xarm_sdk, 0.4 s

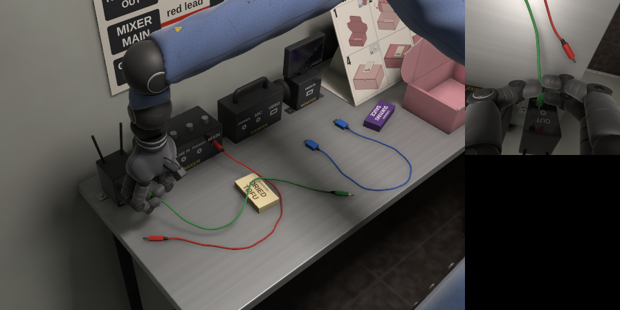R 725 213 55, 11 4 -99, -34 94 0, 0, tips 0 -13 158, 15 7 159, -15 12 161. Base. Camera -38 434 903, 64 -35 -68, -48 -88 0
arm.set_servo_cartesian([725.4, 213.2, 55.2, -180.0, 6.8, -160.0])
arm.set_gripper_position(0)
arm.move_thumb(0.0, -12.7, 158.1)
arm.move_index(15.2, 6.6, 159.0)
arm.move_middle(-15.2, 12.0, 160.9)
base.move(0.0, 0.0, 0.0)

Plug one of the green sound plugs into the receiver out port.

arm.set_servo_cartesian([725.0, 232.9, 38.7, -180.0, 2.9, -165.6])
arm.move_thumb(0.0, -6.7, 155.1)
arm.move_index(15.2, 3.6, 157.0)
arm.move_middle(-15.2, 5.0, 156.9)
